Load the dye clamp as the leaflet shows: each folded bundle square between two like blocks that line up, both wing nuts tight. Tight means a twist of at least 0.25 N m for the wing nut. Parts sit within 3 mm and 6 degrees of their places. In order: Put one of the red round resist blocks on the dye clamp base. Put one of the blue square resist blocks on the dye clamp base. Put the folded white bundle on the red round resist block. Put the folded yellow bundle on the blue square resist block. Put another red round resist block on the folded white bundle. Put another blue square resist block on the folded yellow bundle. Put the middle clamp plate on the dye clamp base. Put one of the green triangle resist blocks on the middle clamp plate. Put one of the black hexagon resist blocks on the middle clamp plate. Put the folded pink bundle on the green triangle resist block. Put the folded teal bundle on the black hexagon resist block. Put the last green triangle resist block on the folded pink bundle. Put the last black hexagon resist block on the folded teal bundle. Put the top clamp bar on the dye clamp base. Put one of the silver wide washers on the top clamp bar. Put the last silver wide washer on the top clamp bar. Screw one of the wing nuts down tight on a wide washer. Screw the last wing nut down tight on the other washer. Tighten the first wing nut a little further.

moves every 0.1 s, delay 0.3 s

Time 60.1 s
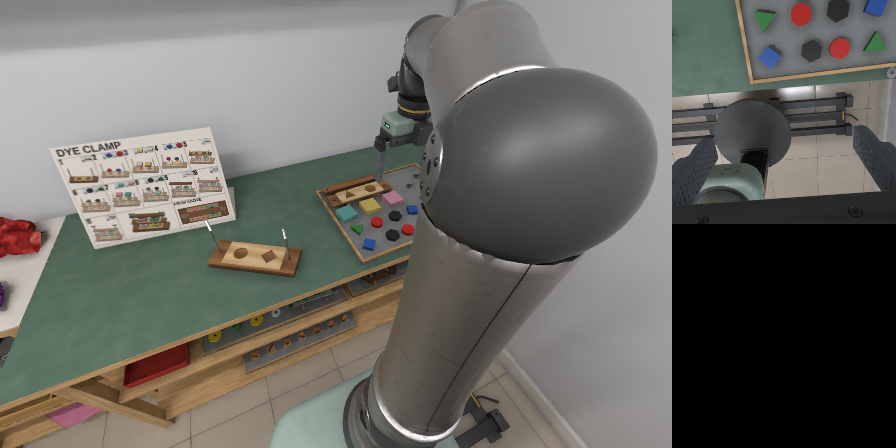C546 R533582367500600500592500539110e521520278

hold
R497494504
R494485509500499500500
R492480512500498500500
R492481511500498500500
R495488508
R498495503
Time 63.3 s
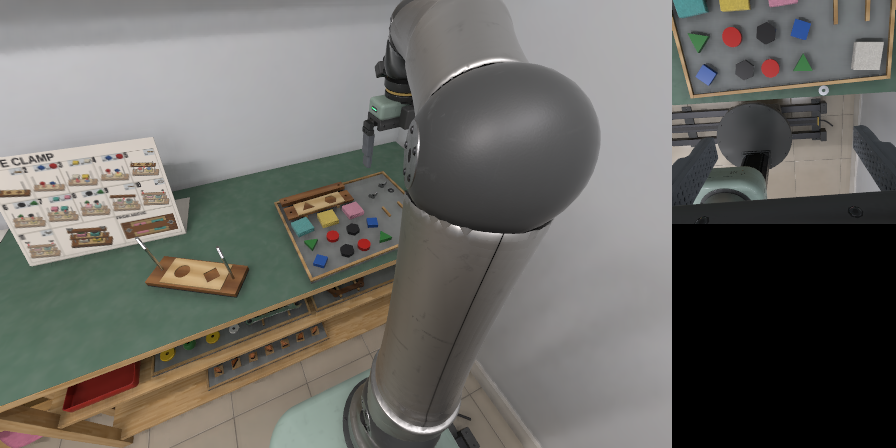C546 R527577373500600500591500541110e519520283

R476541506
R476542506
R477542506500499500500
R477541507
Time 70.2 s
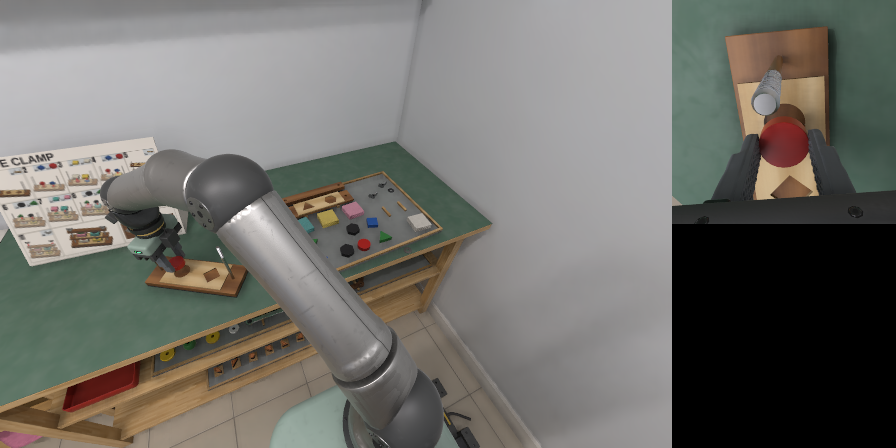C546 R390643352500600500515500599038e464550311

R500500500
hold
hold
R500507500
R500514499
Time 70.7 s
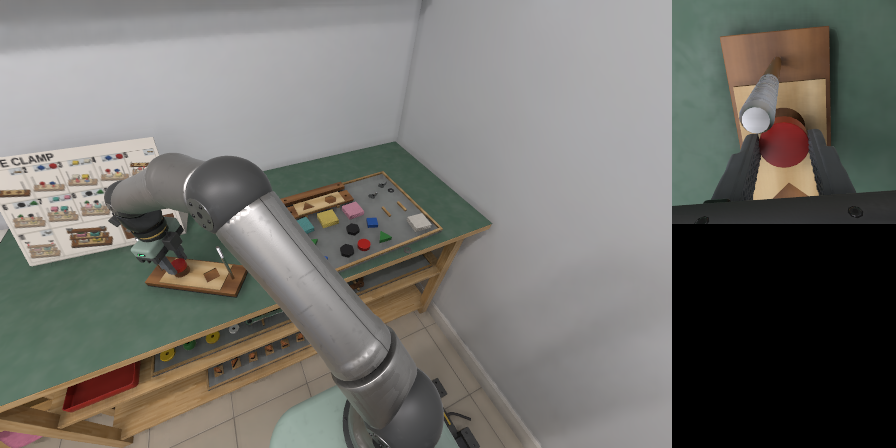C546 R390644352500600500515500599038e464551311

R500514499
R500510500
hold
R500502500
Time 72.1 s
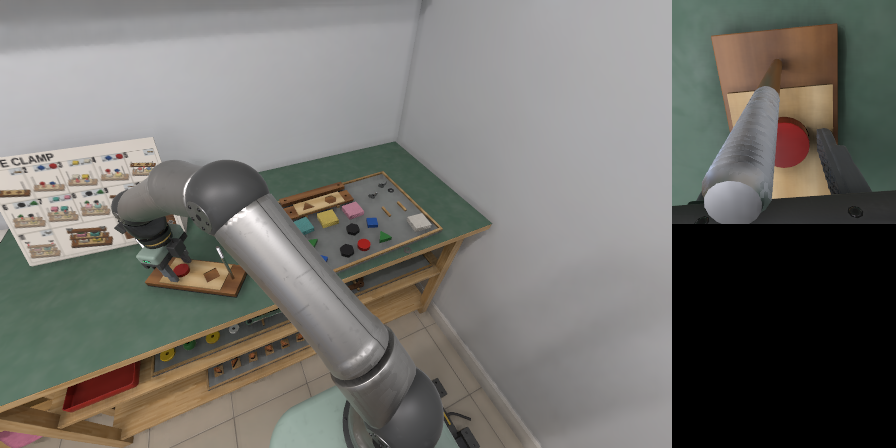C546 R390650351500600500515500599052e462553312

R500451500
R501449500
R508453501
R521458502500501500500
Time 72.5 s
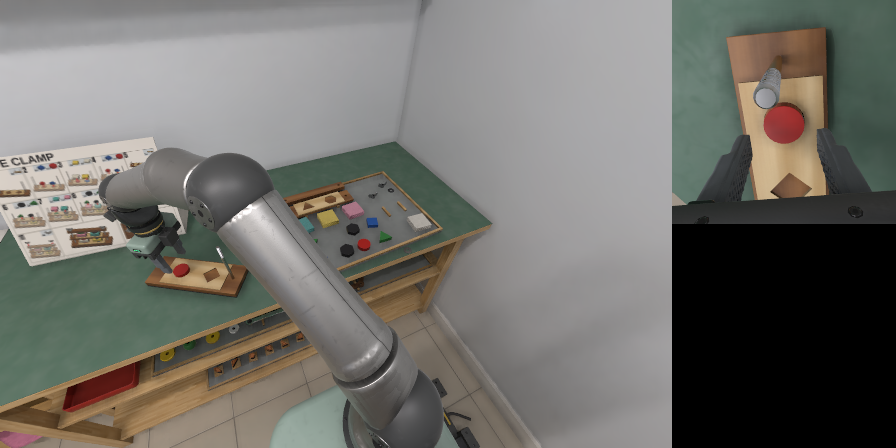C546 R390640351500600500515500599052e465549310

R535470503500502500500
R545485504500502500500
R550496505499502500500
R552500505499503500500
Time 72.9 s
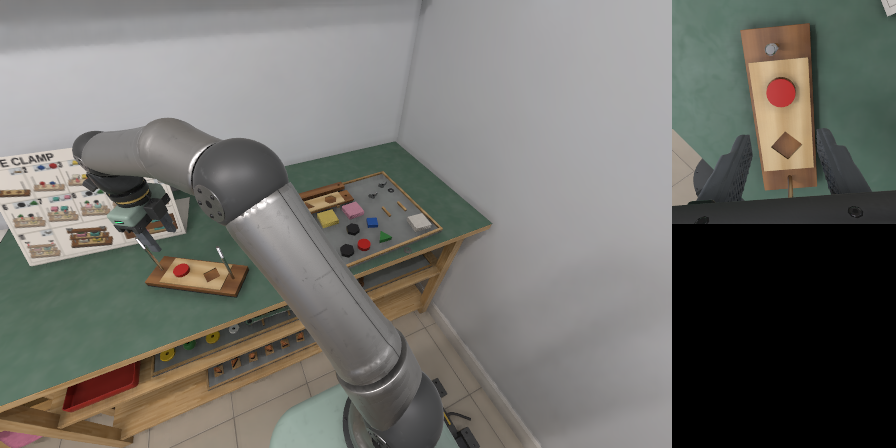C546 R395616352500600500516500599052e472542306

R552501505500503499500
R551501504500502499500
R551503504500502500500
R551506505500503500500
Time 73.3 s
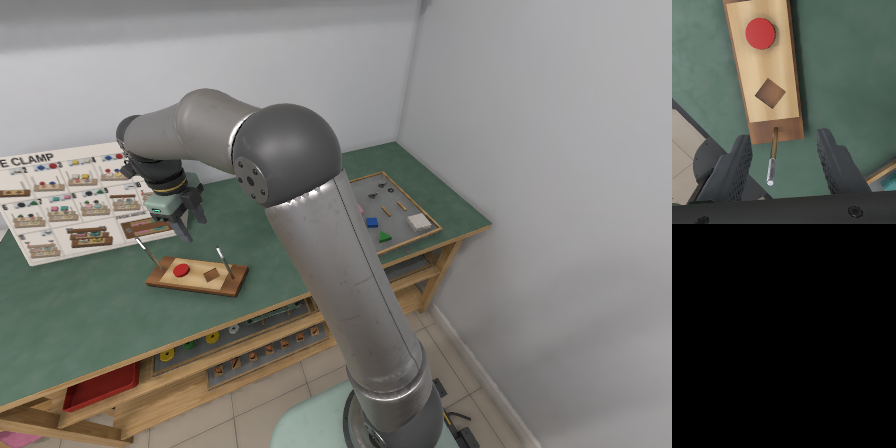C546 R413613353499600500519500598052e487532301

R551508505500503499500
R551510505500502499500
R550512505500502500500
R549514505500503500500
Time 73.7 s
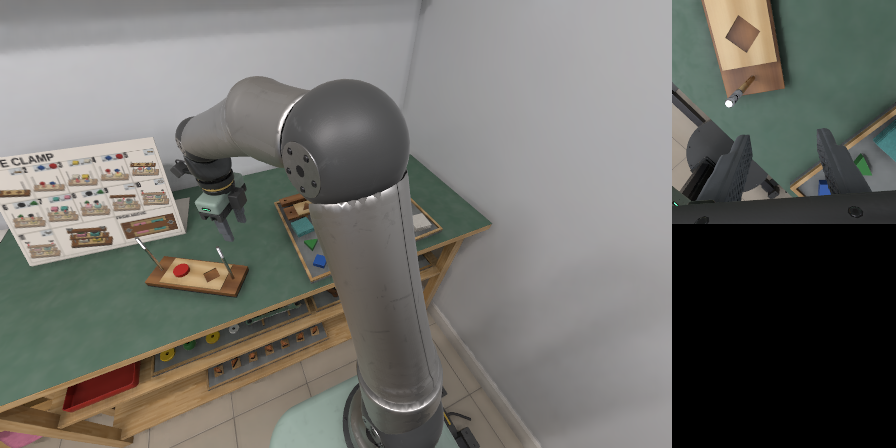C546 R439614356499600500523500597052e499525294

R549516504500503499500
R548517504500502499500
R547518505500502500500
R545517504500502500500
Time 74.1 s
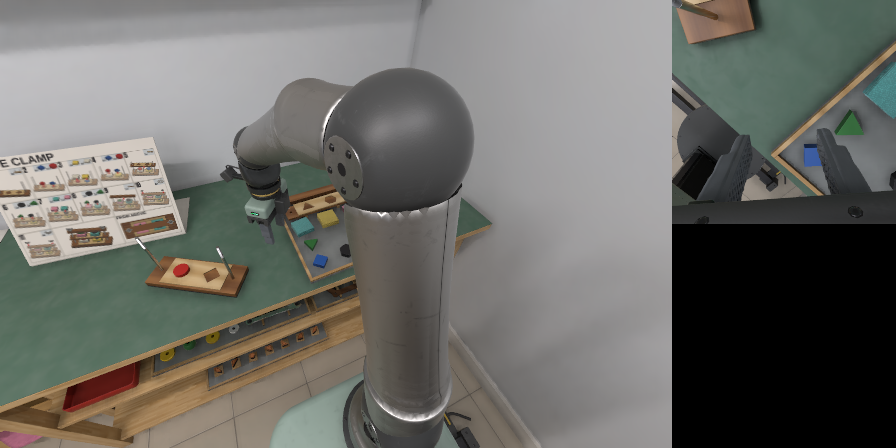C546 R462620358499600500527500596052e507522289

R535517503500502500500
R519518502
R508514501
R503506500
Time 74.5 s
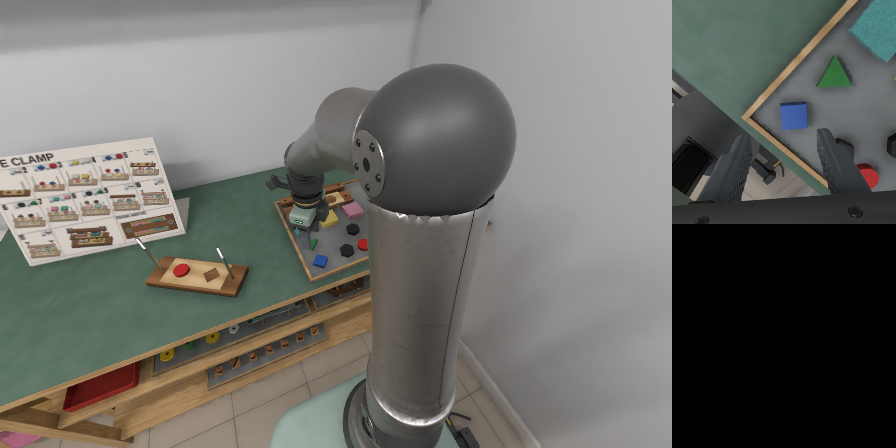C546 R483628359499600500530500595052e512522287

hold
hold
hold
hold
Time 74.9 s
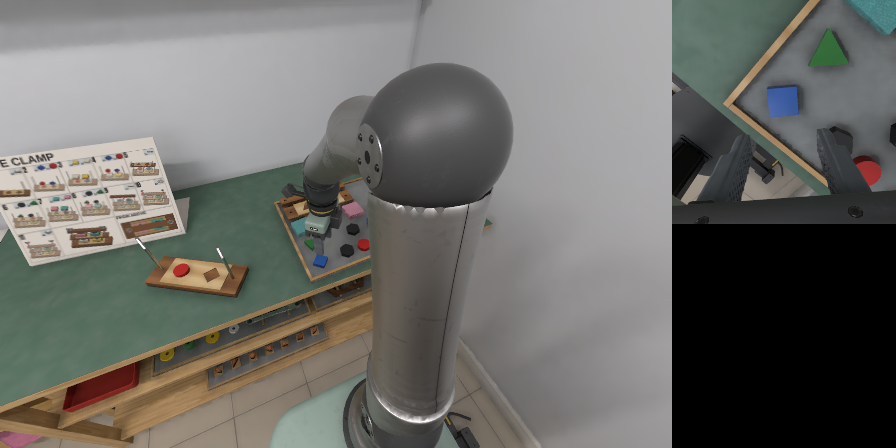C546 R489633360499600500531500595052e512522290

R499500500
hold
R499500500
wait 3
R497511501500500500496
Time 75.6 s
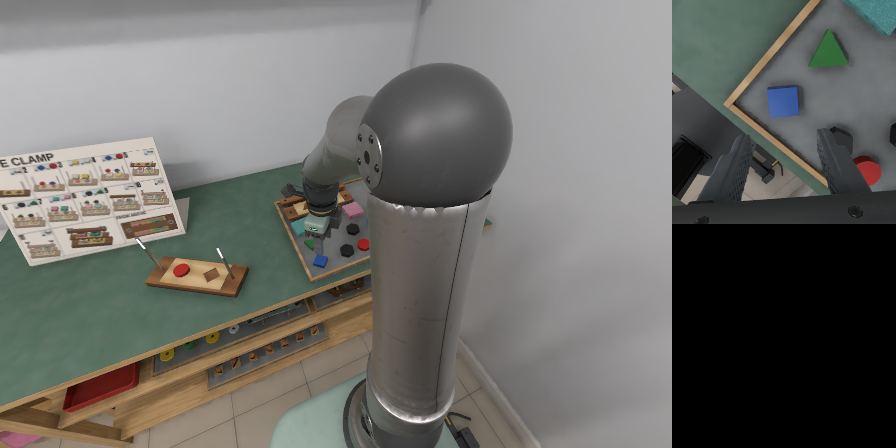C546 R488633360499600500531500595052e512522290

R495524502
R494534502
R494537502
R496532501
R499523500500500500500e490507515
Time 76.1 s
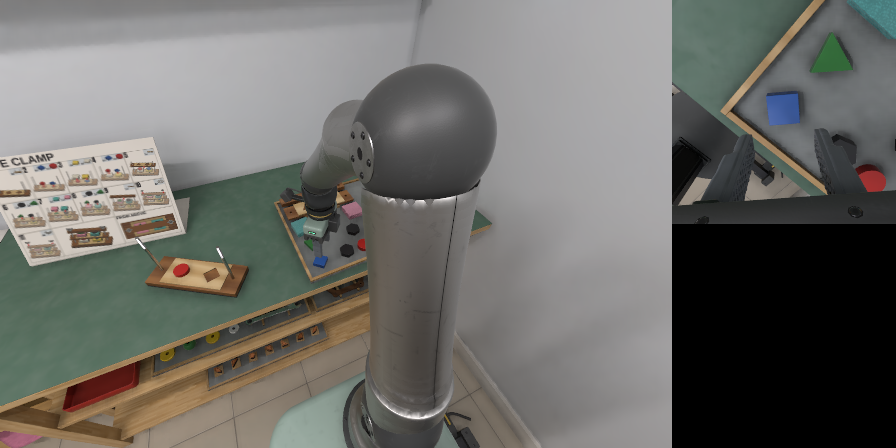C546 R487638360499600500531500595048e511523293

R500511500
R500503500
hold
hold
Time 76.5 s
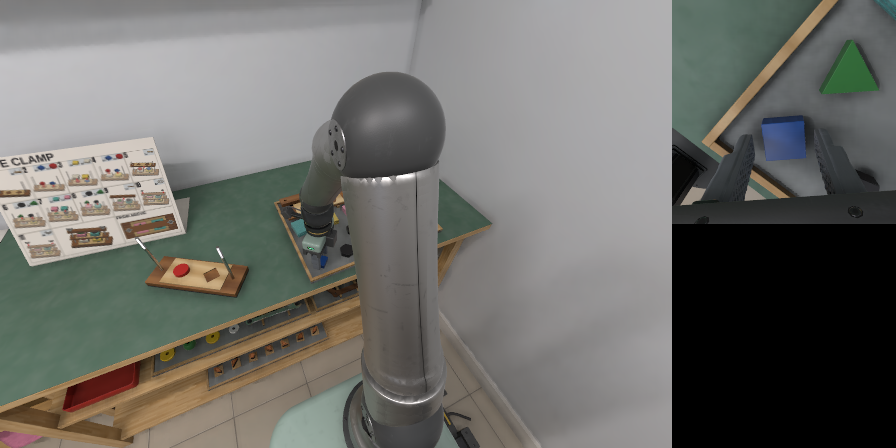C546 R485652361500600500531500595048e506527303

R500500501500500500476
hold
R500500500
hold
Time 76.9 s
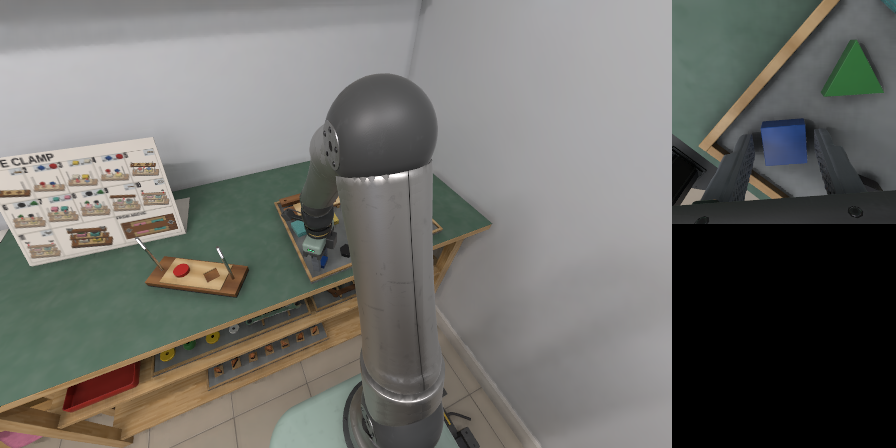C546 R486653361500600500531500595048e506527303

R500499500
R500491500
R500482500
R500475500
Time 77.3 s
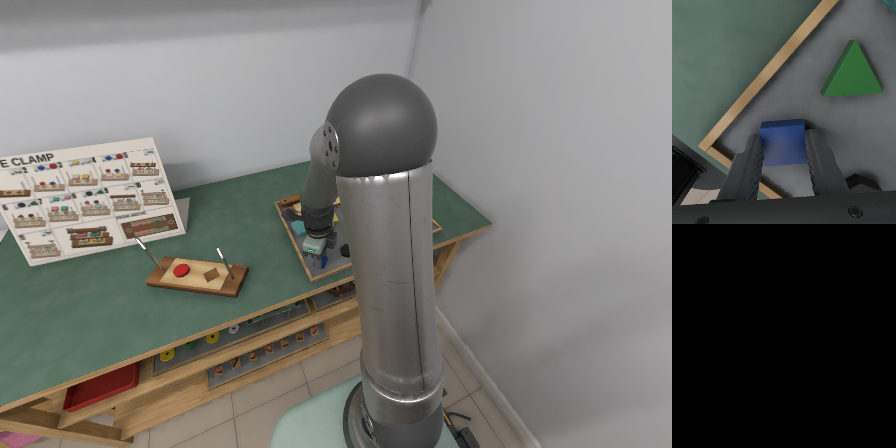C546 R486653361500600500531500595033e506527303

R500472500
R500476500
R500483500
R500492500
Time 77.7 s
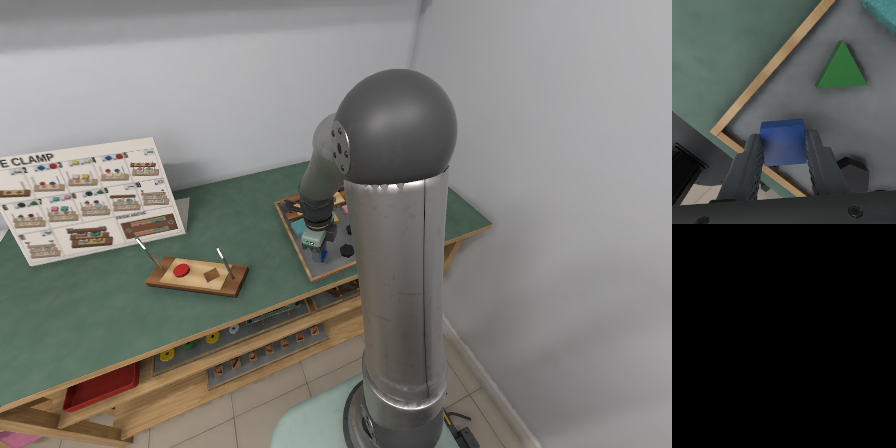C546 R486644361499600500531500595033e508525298

R500497500
hold
hold
R490494498500503500500
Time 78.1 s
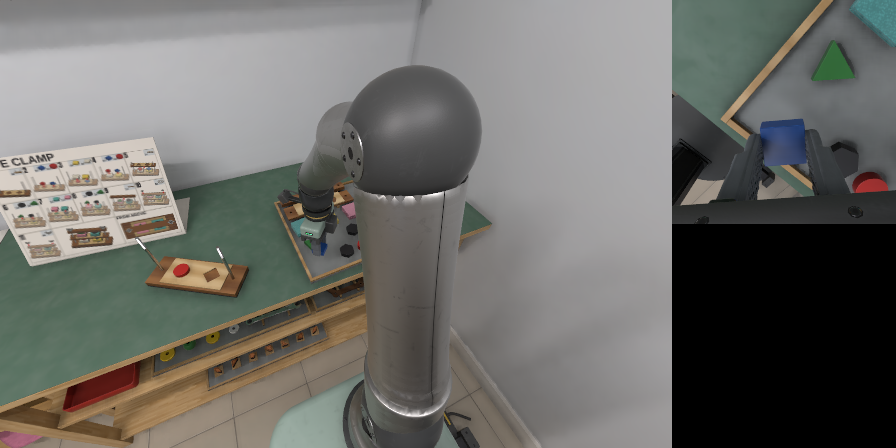C546 R486638361499600500531500595033e510523294

R479487496500505500500
R468481495500507499500
R461476494500509500500
R457473493500510500500
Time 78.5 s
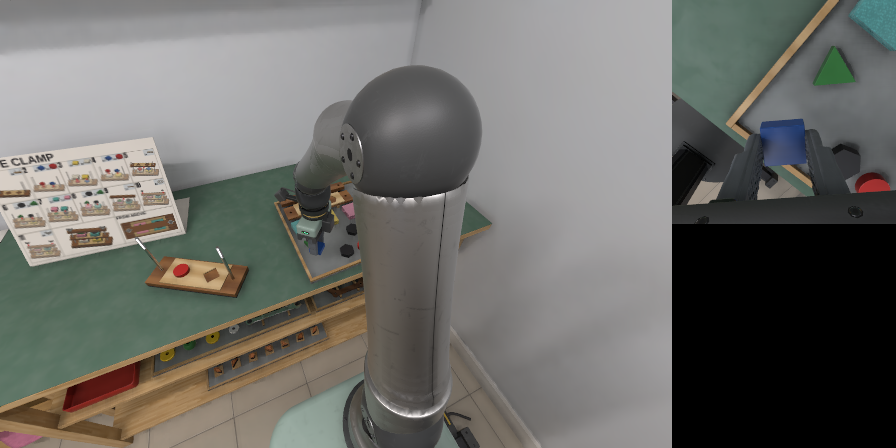C546 R482636360499600500534500594033e509523293

R456472492499511500500
R455474492499511500500
R455475492500511500500
R453478492500511500500
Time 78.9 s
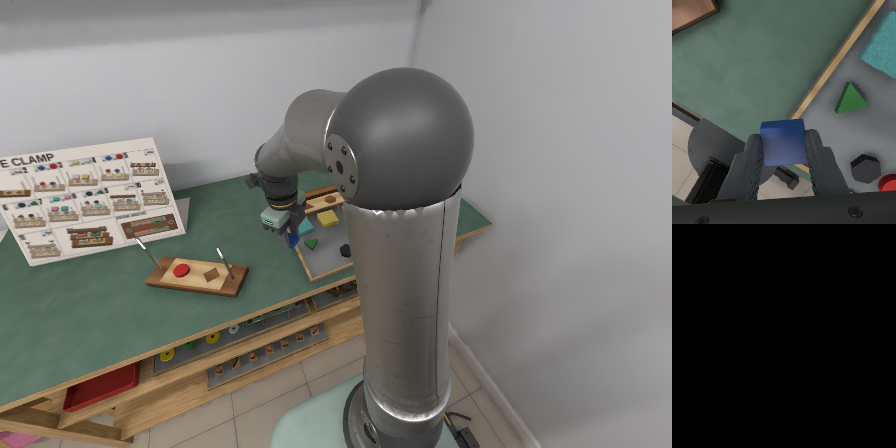C546 R465625357500600500547500588033e507523290

R451482492500511500500
R450488492500511501500
R449493491500512501500
R449499491500512500500
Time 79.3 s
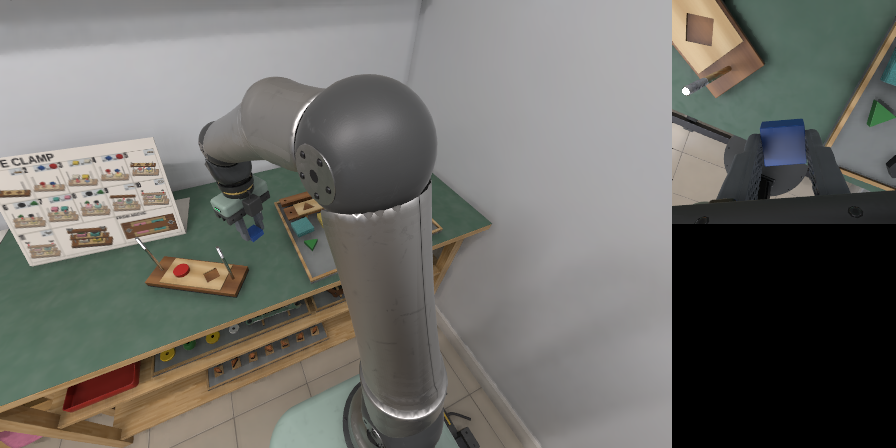C546 R444614354501600500562500579033e501524290

R451506492500511500500
R461520494500509500500
R473533496500507501500
R486540498
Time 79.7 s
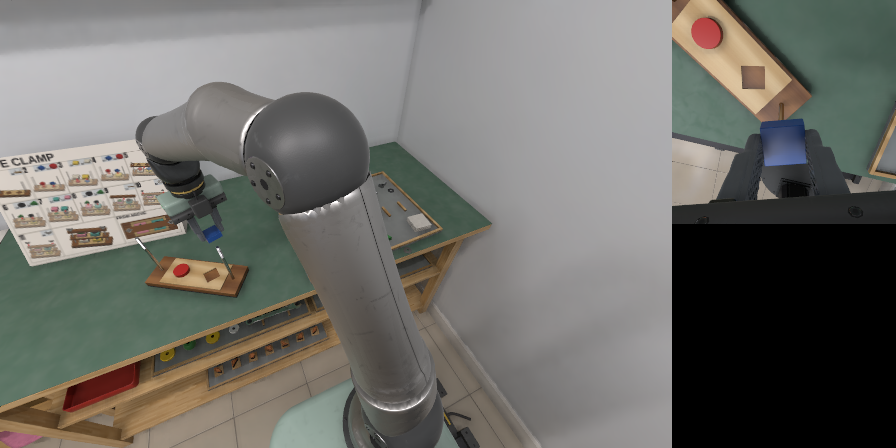C546 R421612350501600500575500566033e490528295

R496542499
R500542500
R501541500
R501533500
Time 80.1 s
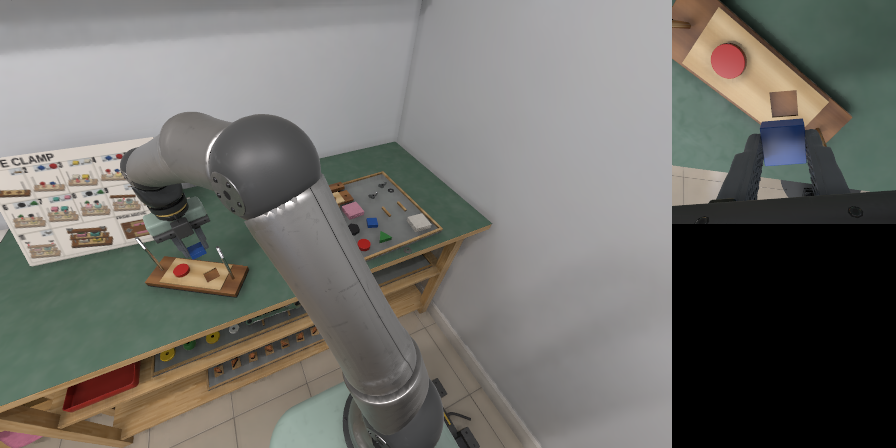C546 R411627349500600499580500560033e480534300

R500522500
R500511500
R500503500
hold
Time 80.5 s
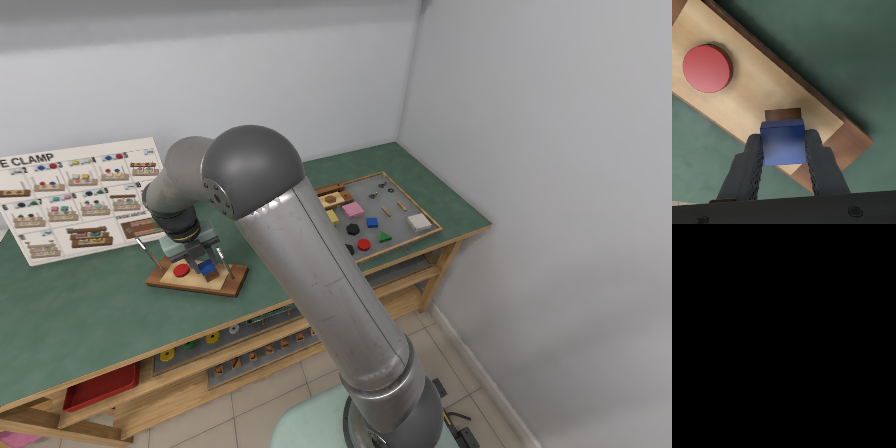C546 R411642349500600499580500560033e476538304

R500500500
R500501500
R500507500
R501512499
R501512499
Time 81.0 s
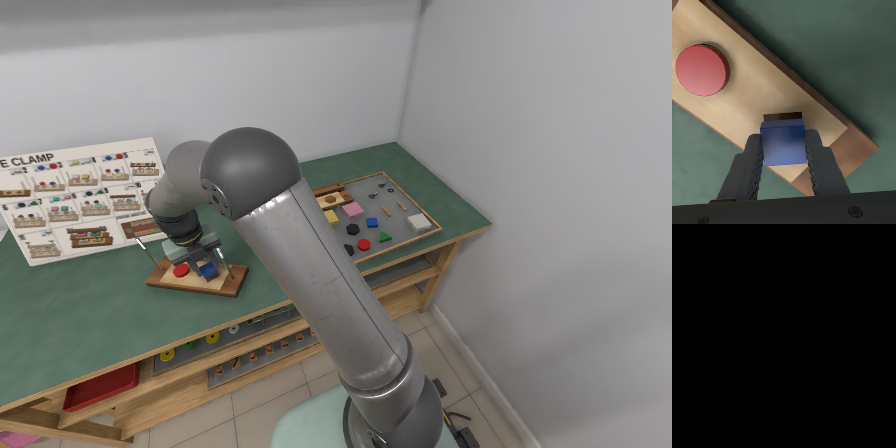C546 R411645349500600499580500560033e475539304

R500509500
R500506500
hold
hold
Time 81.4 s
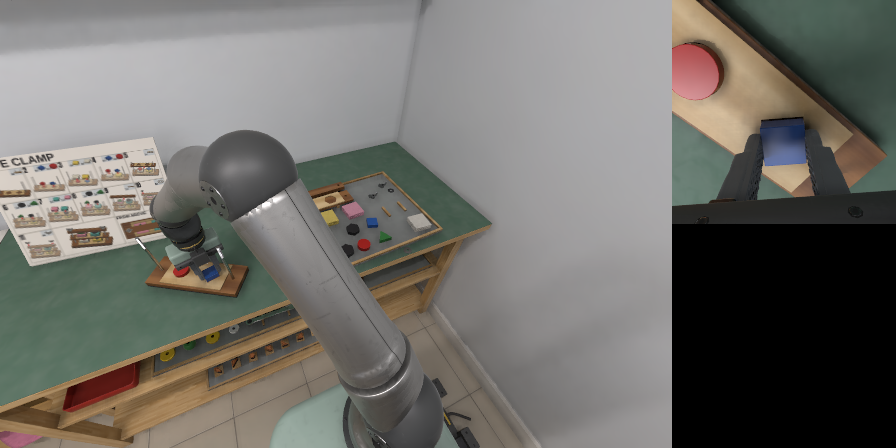C546 R411650348500600499580500560033e473541305

hold
R500501500500501500514
R500501500500501500513
hold
hold
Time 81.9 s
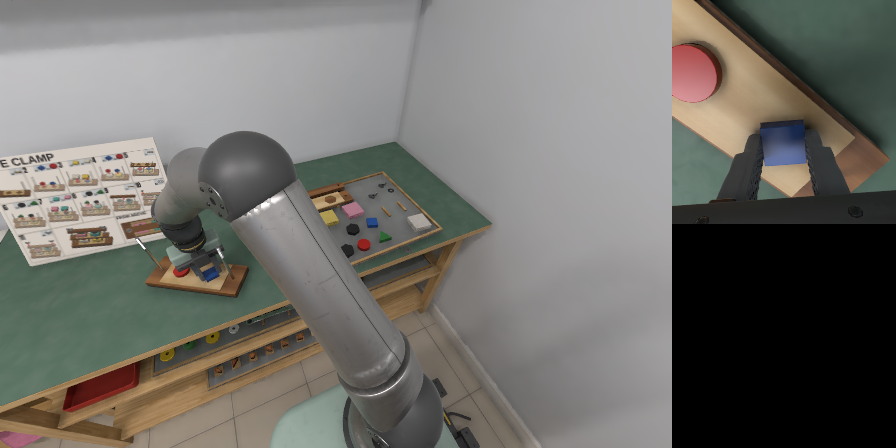C546 R411650348500600500580500560033e473541306

R500493500
R500481500
R500468500
R500458500
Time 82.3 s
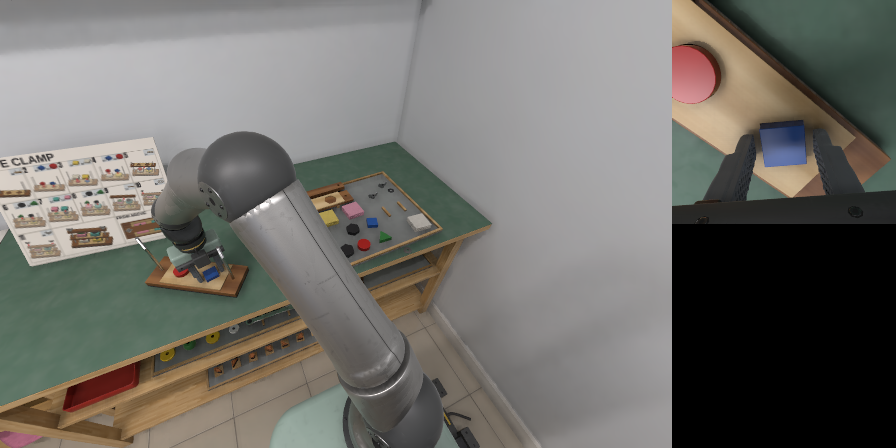C546 R412650348500600500581500559046e473541306

R500451500
R501448500
R509452503
R523459508500501499500
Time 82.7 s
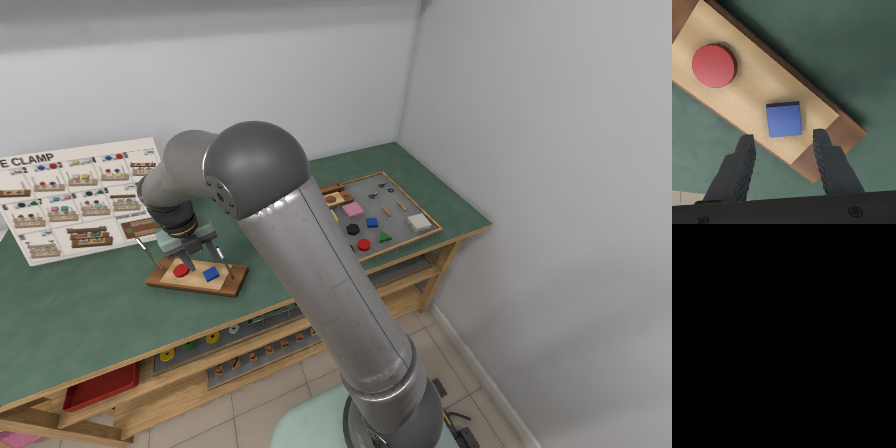C546 R411635348499600500581500559046e477537302

R536472512500502499500
R545487514500503500500
R549498515499503500500
R550501516500503500500
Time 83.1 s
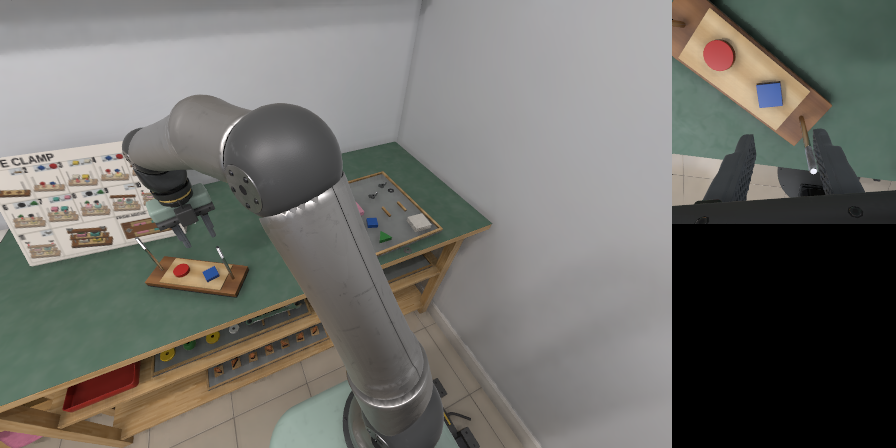C546 R418615351500600500581500558046e485531297

R550503516500503499500
R550504515500503499500
R550505516500503500500
R550505516500503500500
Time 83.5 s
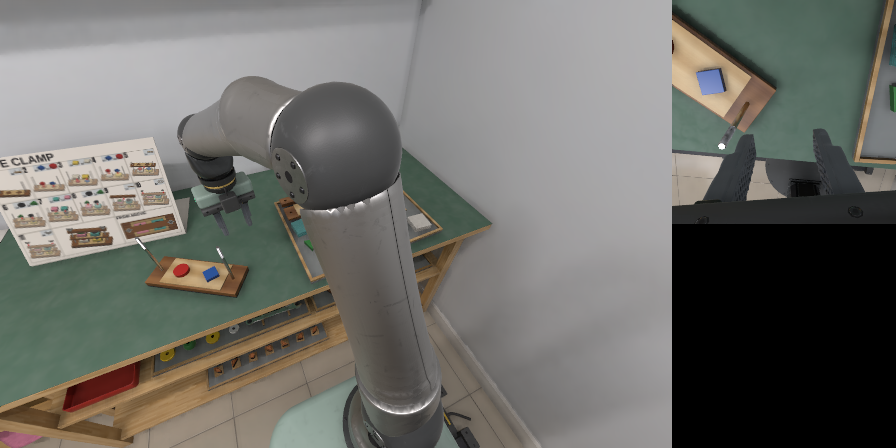C546 R440613357500600500584500555046e496526294

R550507516500503500500
R550507515500503500500
R550506516500503499500
R549507516500503499500
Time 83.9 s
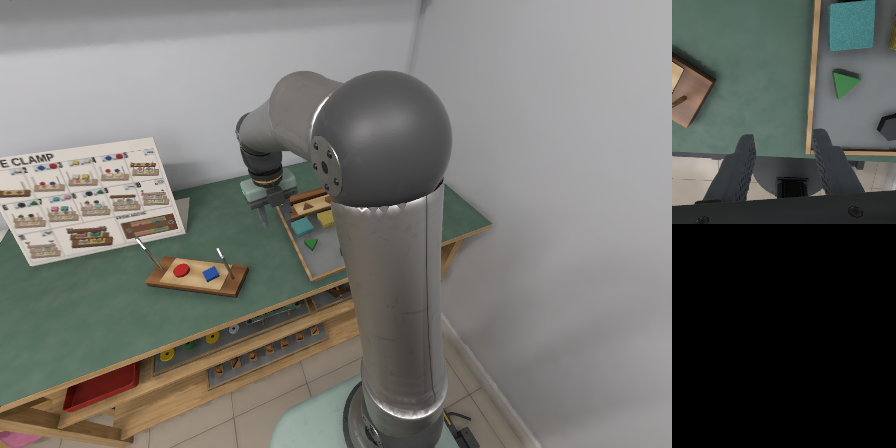C546 R463616364500600500586500551046e504524291

R550507515500503500500
R550506516500503500500
R550506516500503500500
R550507516500503499500
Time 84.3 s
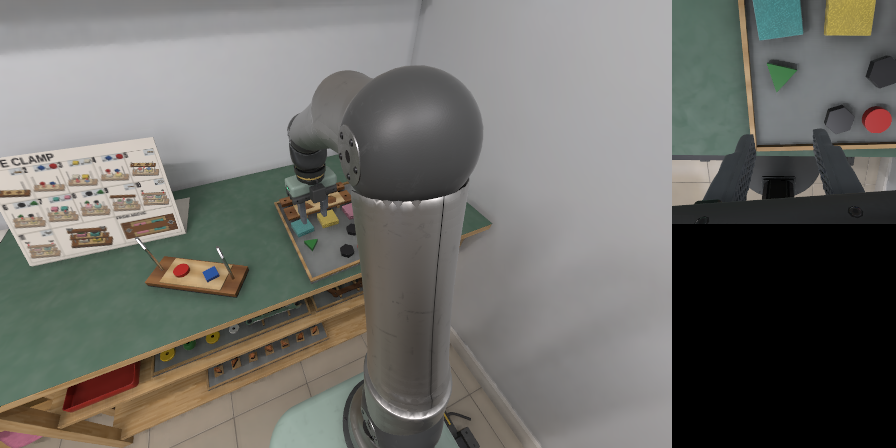C546 R485619371500600500588500547046e509523292

R550507516500502499500
R549507516500503500500
R550506515500503500500
R550506516501503500500
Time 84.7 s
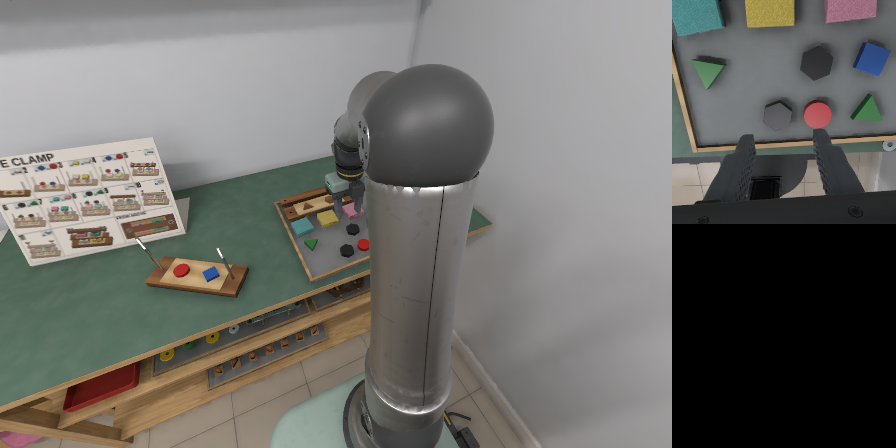C546 R508622378500600500590500543046e513524296

R550507516501503499500
R550507515500503499500
R549507515500503500500
R550507516500503500500
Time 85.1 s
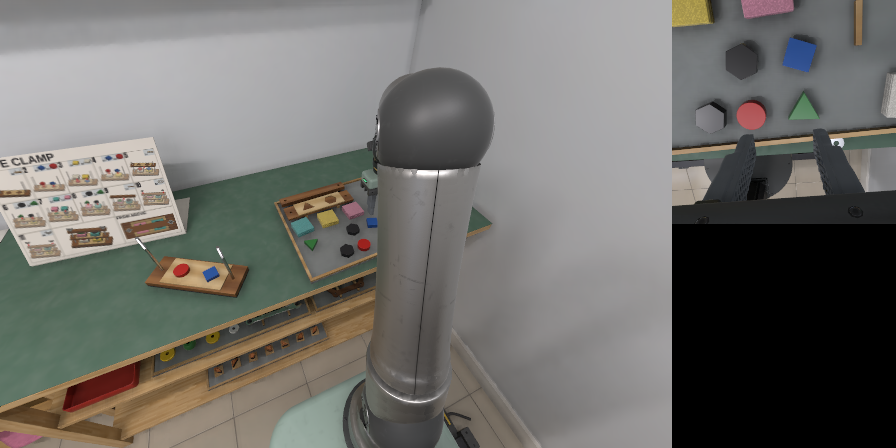C546 R530625385500600500592500539046e517526303

R548506515500503500500
R546506515501503500500
R537509511501502499500
R522514507
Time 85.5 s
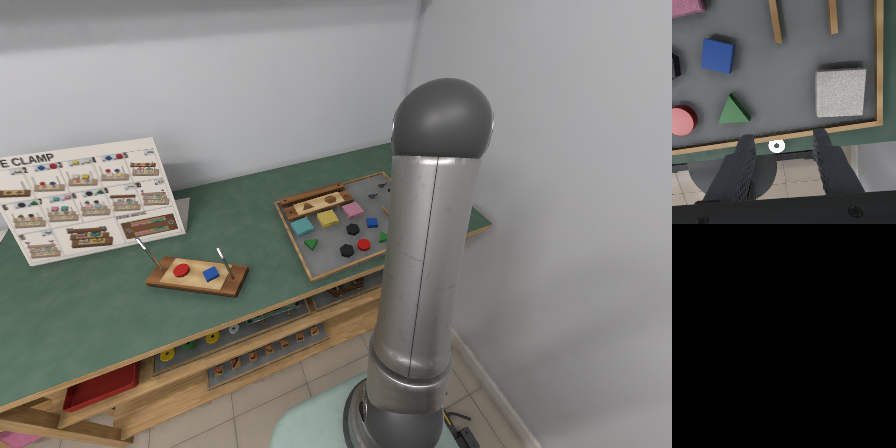C546 R553628392500600499594501535046e523531313

R509512503
R503506501e498503504
hold
hold
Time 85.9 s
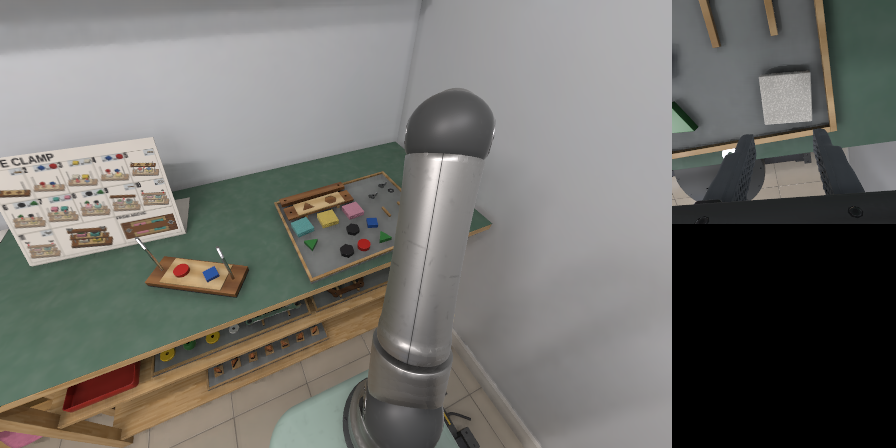C546 R566632396500600500595500532046e530537321

hold
hold
R499510503500501500526
R498522506
R497532508
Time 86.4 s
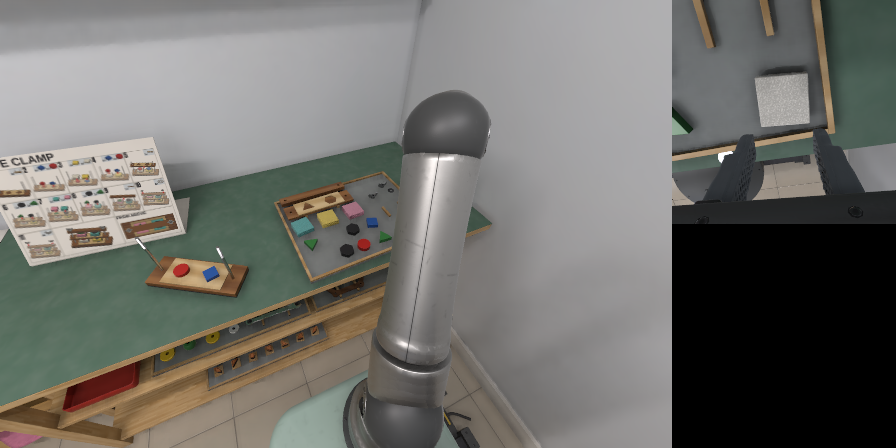C546 R567633396500600500595500532046e529537322

R498534507
R499530504
R500521501
R500511500
